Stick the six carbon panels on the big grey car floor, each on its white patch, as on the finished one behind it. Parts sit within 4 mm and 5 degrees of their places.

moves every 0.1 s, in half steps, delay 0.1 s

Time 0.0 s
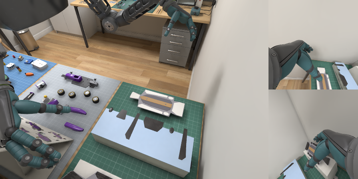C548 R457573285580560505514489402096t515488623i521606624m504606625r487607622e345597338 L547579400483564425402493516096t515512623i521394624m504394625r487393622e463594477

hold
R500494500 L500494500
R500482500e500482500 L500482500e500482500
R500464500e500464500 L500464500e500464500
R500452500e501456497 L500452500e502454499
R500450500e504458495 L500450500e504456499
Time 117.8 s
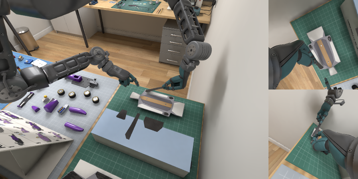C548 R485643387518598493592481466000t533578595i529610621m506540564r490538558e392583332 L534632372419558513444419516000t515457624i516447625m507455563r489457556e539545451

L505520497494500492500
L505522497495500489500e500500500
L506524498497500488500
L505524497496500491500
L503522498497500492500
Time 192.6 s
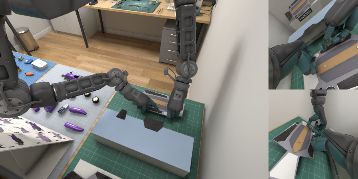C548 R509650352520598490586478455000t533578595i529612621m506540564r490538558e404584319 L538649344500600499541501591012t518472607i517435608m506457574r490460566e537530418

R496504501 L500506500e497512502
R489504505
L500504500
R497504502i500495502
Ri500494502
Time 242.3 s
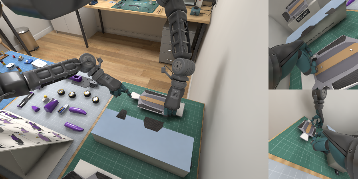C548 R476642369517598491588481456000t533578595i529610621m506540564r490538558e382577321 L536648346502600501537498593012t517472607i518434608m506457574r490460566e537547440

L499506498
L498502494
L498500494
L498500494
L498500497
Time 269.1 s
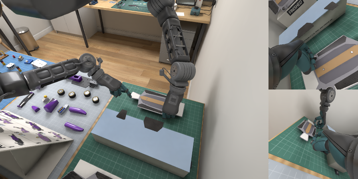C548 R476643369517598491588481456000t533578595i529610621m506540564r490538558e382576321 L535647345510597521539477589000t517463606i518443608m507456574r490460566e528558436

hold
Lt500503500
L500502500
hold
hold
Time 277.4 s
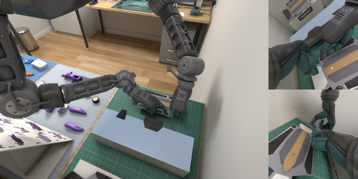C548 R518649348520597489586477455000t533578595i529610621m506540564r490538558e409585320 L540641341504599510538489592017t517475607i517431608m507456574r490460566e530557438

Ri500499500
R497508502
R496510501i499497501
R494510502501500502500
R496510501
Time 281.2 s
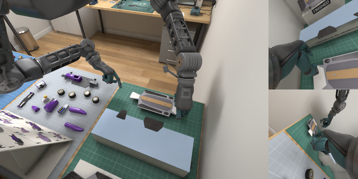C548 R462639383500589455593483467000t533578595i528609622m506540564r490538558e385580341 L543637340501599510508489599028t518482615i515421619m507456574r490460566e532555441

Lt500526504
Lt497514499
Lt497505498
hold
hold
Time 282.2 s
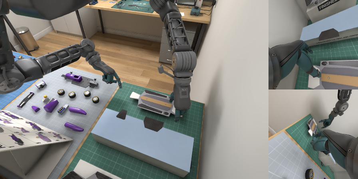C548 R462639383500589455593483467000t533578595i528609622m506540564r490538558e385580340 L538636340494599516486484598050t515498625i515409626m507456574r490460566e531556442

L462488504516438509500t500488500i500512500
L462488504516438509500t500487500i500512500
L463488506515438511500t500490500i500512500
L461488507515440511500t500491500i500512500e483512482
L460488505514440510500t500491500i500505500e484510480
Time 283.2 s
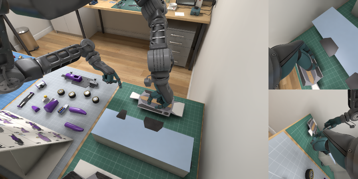C548 R462639383500589455593483467000t533578595i528609622m506540564r490538558e385580341 L515629343452587508415451521011t515472624i515436625m507456574r490460566e519568437

L460506513491442518500i500499500
L460506513488442518500e467532540
L457506512486442519500e463532542
L457506512486442519500e456534542
L455508512489442520500e449534542
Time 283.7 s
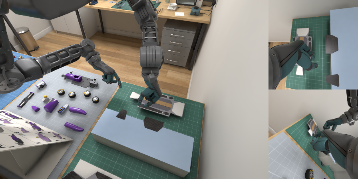C548 R462639383500589455593483467000t533578595i528609622m506540564r490538558e385580341 L504630345443578474423439485009t515470624i515436625m507456574r490460566e511575445

L455508512489442520500e445532540
L456506511488442521500e441530541
L455506509488442518500e437526539
L456506503490446517500
L463506489492458513500
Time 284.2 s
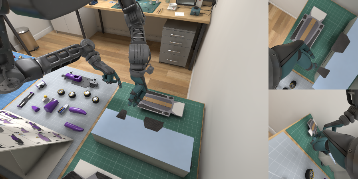C548 R462639383500589455593483467000t533578595i528609622m506540564r490538558e385580340 L493631346454564438451424457009t515470624i515436625m507456574r490460566e496583456

L470504477492468510500
L480502470495478506500
L485502474498488504500
L492500481
hold
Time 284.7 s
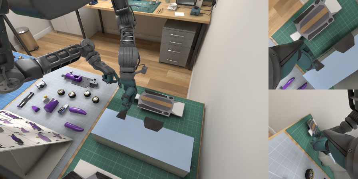C548 R462639383500589455593483467000t533578595i528609622m506540564r490538558e385580341 L486632341468556424471418451009t515470624i515436625m507456574r490460566e485586454

L500500500500500500500
hold
Lt500496500i500504500
hold
Lt500496500i500504500
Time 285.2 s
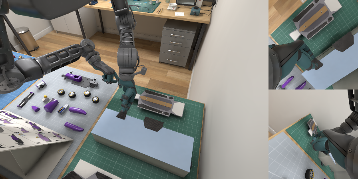C548 R462639383500589455593483467000t533578595i528609622m506540564r490538558e385580341 L486632340468556424471418451007t515469624i515437625m507456574r490460566e485586454

Lt500496500i501504500
Lt500496500i501504500
Lt500496500i501504500
Lt500496500i500504500
Lt500496500i500504500
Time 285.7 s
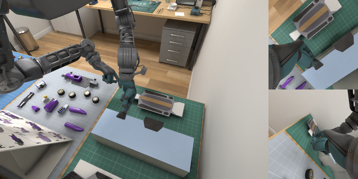C548 R462639383500589455593483467000t533578595i528609622m506540564r490538558e385580341 L486632340468556424471418451000t515463624i516443625m507456574r490460566e485586454

Lt499496500i500505500
Lt500496500i501505500
Lt500497499i501504499
Lt501493497i502508497m500500498r500500498
Lt501489495i502510495m500500497r500500497
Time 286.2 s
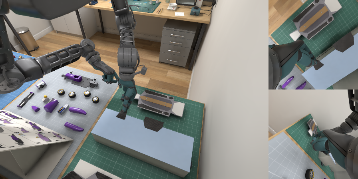C548 R462639383500589455593483467000t533578595i528609622m506540564r490538558e385580341 L486632340468556424471418451000t515461625i517448626m507456574r490460566e485586454

Lt501487495i501508496m500500497
Lt501483495i501511496m500500497r500500497
Lt501486497i502513496m500500497r500500497
Lm500500497
Li502514495m500500497r500499497
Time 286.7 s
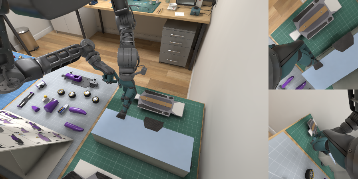C548 R462639383500589455593483467000t533578595i528609622m506540564r490538558e385580341 L486632340468556424471418451000t515458625i517448626m507456569r490460561e485586454

Lt501487495m500500497
L500502500
Lm500500497r500499498
hold
hold
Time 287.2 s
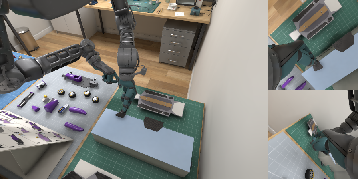C548 R462639383500589455593483467000t533578595i528609622m506540564r490538558e385580341 L486632340468556424471418451000t515459625i517449626m507456564r490458557e485586454

L499496498m500499499r500499498
L499494498
L499490496
L499486496
L499482496
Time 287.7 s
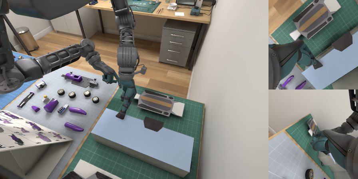C548 R462639383500589455593483467000t533578595i528609622m506540564r490538558e385580341 L485630339468556424471418451000t514459625i517449626m507455563r490457555e485586453

L499476498e509498496
L504466509500504500500
L511460524502512499500t503486495i502512496
L518468534505528497500
L522482539508544494500
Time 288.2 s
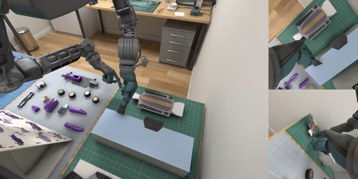C548 R462639383500589455593483467000t533578595i528609622m506540564r490538558e385580340 L487622342464557426468418452000t515459625i517449626m507455563r490457555e488586454

L524496539510556493500
L524504539510562493500e566474508
L523510537512564492500
L523512537512564492500
L519520535513564494500
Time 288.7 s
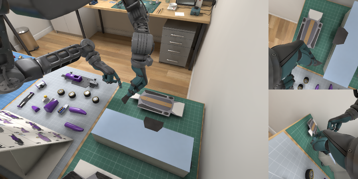C548 R462639383500589455593483467000t533578595i528609622m506540564r490538558e385580340 L492622354437566459441425470000t515459625i517449626m507455563r490457555e503580457

L520524537510564493500
L519526535510564493500
L518528536512564492500
L515530533512560492500
R502500499 L514532531509554492500e528480491
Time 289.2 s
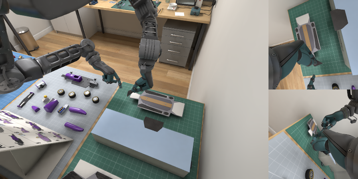C548 R462639383500589455593483467000t533578595i528609622m506540564r490538558e385580340 L497630365431572507428431503000t515459625i517449626m507455563r490457555e513574455

R509502496 L509534523505538494500
R520506491e515508494 L503532512502522496500
R525506490 L501522504501510497500
R525506490
R515504494
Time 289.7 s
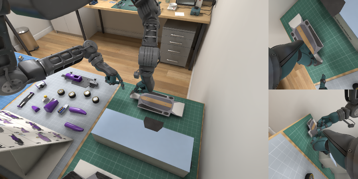C548 R466640381500589455593483467000t533578595i528609622m506540564r490538558e388582340 L499637370439575526427434520000t515459625i517449626m507455563r490457555e517572454

Lt504485495i502511496
hold
hold
R508502497 L496506501499494488500
R517504496 L492514503500492476500
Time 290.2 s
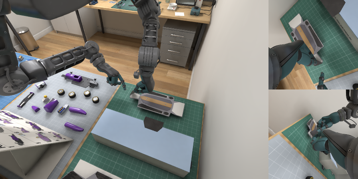C548 R468641380500589455593483467000t533578595i528609622m506540564r490538558e389582340 L499637370440576525427435519000t515459625i517449625m507455563r490457555e517572454

R521504495499498498500 L492516503496494469500
R523504494 L500516500489498466500
R523504494 L498514501486500466500
R520504494 L495512503486500466500
R520504494 L493510505485500464500
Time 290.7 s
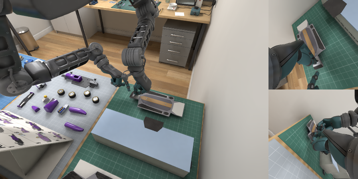C548 R474642379501589454593482468000t533578595i528609622m506540564r490538558e392583340 L499641370464592517410461520000t515459625i517449625m507455563r490457555e515573455

R518506495 L493510505485500467500e493504507
L497506502491500480500
R504500499
hold
hold
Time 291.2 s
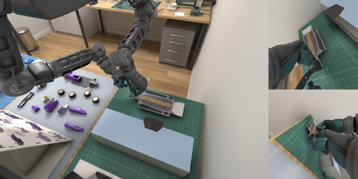C548 R477642378501589454593482468000t533578595i528609622m506540564r490538558e394584340 L498643371482598510405480522000t515459625i517449625m507455563r490457555e513574457

R502502499 L502500496499500498500
R503504498 L504500495499498496500
R505506497 L502502499496498491500
R505506497 L498502501494500487500
R506504498 L497504502495500489500
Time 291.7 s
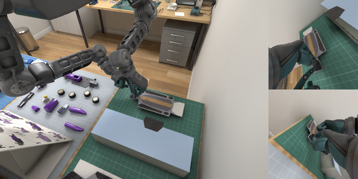C548 R478643378501589454593482468000t533578595i528609622m506540564r490538558e394584340 L499643370486599507404485522000t515459625i517449625m507455563r490457555e513575457

R506504498 L498504501497500492500t505484494
hold
hold
hold
R505504497
R511508495
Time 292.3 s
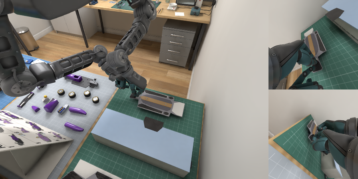C548 R478644377501589454593482468000t533578595i528609622m506540564r490538558e395584340 L499644370491599506403490522000t515459625i517449625m507455563r490457555e512575457

R509510496
R506510498 L500502500
R502510499i501503499
R500508500
R498508501
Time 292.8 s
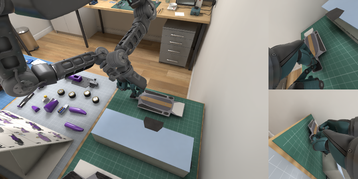C548 R480647377501589454593482468000t533578595i529608622m506540564r490538558e396585341 L499644370491599506403490522000t515459625i517449625m507455563r490457555e512575457

R500510500i501502499
R499510498
hold
hold
R501506497i503499500
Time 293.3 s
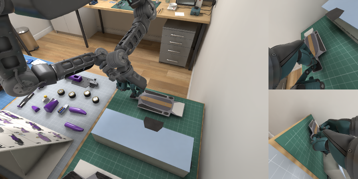C548 R480648377503589454593481468000t533578595i527612621m506540564r490538558e396585341 L499644370491599506403490522000t515459625i517449625m507455563r490457555e512575457

Ri504499500
Ri504498500
Ri504498501 Lt503488496i501507498
Ri504498501 Lt501496499i500502499
Ri505497501 Lt500501500i500499500
Lt500504500i499497501
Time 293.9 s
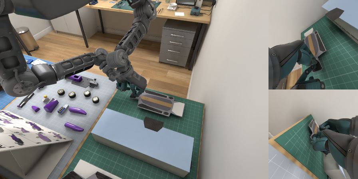C548 R480648377503589454593480468000t533578595i528611621m506540564r490538558e396585341 L499644370491599506403490522000t515459625i517448626m507455563r490457555e512575457

Ri505497501 Lt500506500i499495501
Lt500512500i498485501m500501505r500502505
Lt500513500i498483500m500500506r500501505
Ri504496501 Lt499512499i498483498m500500506r500501505
Ri504495502 Lt500505499i499489497m500499504r500501506
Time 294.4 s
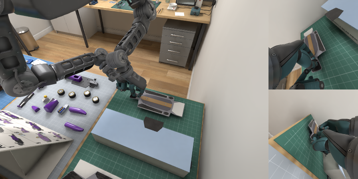C548 R480648377503589454592480468000t533578595i529612620m506540564r490538558e396585341 L498644370491599506403490522005t515468625i516440626m507456567r490459559e512575457

Lt500498500
Lt500494501i499490500m499501505r500501505
Ri503492503 Lt500495499i500498501m499502503r500500502
Lt500492498i500504501m500501500r500500498
Ri502491503 Lt501491497i501507500m500500497
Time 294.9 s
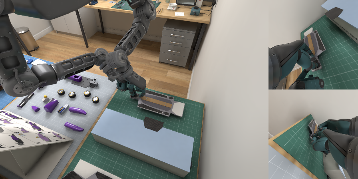C548 R480648377503589454592480467000t533578595i530614620m506540564r490538558e396585341 L498644371490599506403489522009t515469625i516434623m506456574r490460566e512575457

Ri502491503 Li501506500m500500497r500500497
Ri502490504 L502500499t501494498i501506499m500500497r500500497
Ri501489504 L503500498t500496499m500500497r500500497
L502500496i500505499m500500497r500500497
Ri501489503 L504498495t500498500m500500497r500499497
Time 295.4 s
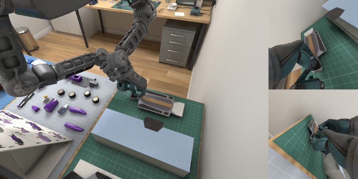C548 R480647377503589454592480467000t533578595i530613621m506540564r490538558e397585341 L499644370491599506403490522000t516460621i517441623m506456569r490460561e512575457

Ri501488503 L504498495t500498500i500504499m500500497r500499497
Ri501489503 L507498495t500497500m500500497r500499497
Ri501488504 L507496495i501504499m500500497r500499498
L509494496t500497499m500499498
L513492494t500497499i500502499r500499499
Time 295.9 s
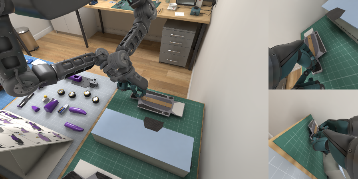C548 R481647377503589454592480468000t533578595i529611621m506540564r490538558e397585341 L500644370491599506403490522000t516458622i516444623m506456564r490458557e512575456

Ri501487504 L516488491t500499500i499499500
Ri500487504 L525480487t500500501i499497501m500500501r500500501
L526478489t500505501m500500502r500500502
L515488497t499509502i499495502m500501511r500502510
Lr500502509
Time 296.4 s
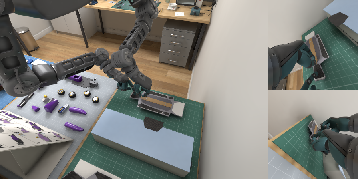C548 R481647377503589454592480468000t533578595i529610621m506540564r490538558e397585341 L505641367491599506403490522000t516459623i516442624m506456564r490458557e514574456

hold
Ri501488503
hold
hold
Lt500501500
L497502499
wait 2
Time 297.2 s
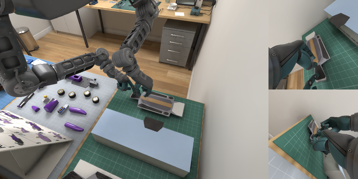C548 R481647377504589454592480468000t533578595i529610621m506540564r490538558e397585341 L505640367491599506403490522005t515468624i515438625m506456574r490460566e514573456

L498500501
hold
hold
R488510501
R487510502
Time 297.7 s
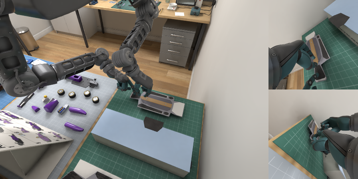C548 R481647377504589454592480468000t533578595i529610621m506540564r490538558e397585341 L505640367491599506403490522005t515468624i515438625m506456574r490460566e514573456

R487510502
R487512502
R487512502
R487510502i501487504
hold
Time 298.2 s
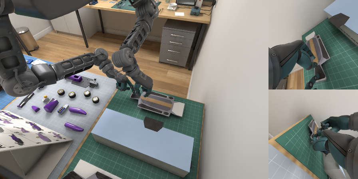C548 R479648377504589454592479468000t533578595i529611621m506540564r490538558e396585341 L505640367491599506403490522005t515468624i515438625m506456574r490460566e514573456

R491510501i501486505
Ri501485505
hold
R493506500i501486504
R493498500i502486504
R493490500
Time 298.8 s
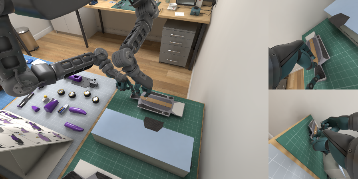C548 R479647377504589454592479468000t533578595i528609622m506540564r490538558e396584341 L505640367491599506403490522005t515468624i515438625m506456574r490460566e514573456

R491486501i501488503
R477484506i500490502
R459480514i499499500e479492495
R448480516i499511497
R451482514i499514496
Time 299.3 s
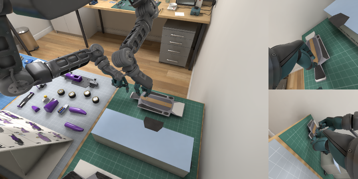C548 R473643379502589454593482468000t533578595i529596625m506540564r490538558e392583340 L505640367491599506403490522005t515468624i515438625m506456574r490460566e514573456

R464486510499502503500
Ri500505498
R497500502500500500500
hold
R500500500
